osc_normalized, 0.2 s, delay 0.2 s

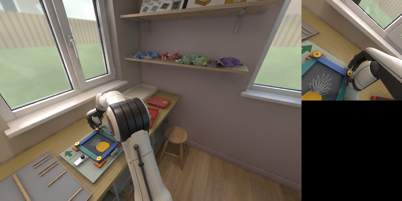R 743 -56 867, 0 -1 -100, 97 25 -1, 37, tips 21 37 177, 34 96 178, 8 96 178, -14 57 94, -30 56 85. Base. Camera 8 94 1452, 64 -59 -49, -68 -73 0

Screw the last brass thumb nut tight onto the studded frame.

[0.005, 0.003, 0.003, 0.001, -0.005, 0.412, 0.46, 0.000, 0.000, 0.000, 0.000, 0.000, 0.000, 0.000, 0.000, 0.000, 0.000, 0.000, 0.000, 0.000, 0.000, 0.000, 0.000, 0.000, 0.000]
